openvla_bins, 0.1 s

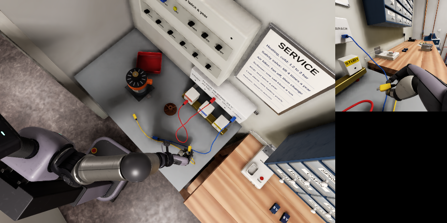R 105 186 1049, 49 -44 75, 79 59 -17, 0, tips 2 31 103, 13 49 105, 6 37 52, -8 36 47. Base. Camera 1154, 1 -27 -96

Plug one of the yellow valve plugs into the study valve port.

140 120 131 127 131 139 1 128 128 128 128 128 128 128 128 128 128 128 128 128 128 128
